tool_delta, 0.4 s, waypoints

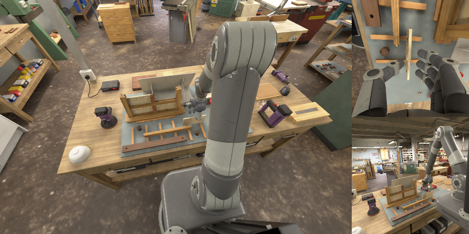R 134 709 555, -3 99 11, -20 -11 97, 31, tips 0 -28 176, 30 26 178, 0 26 178, -30 26 178. Base. Head -11 53. Camera 847, 0 80 60, 100 0 0

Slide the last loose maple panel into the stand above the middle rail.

R500495552500500500501t500499500i500501500m500500500r500500500 B500500500
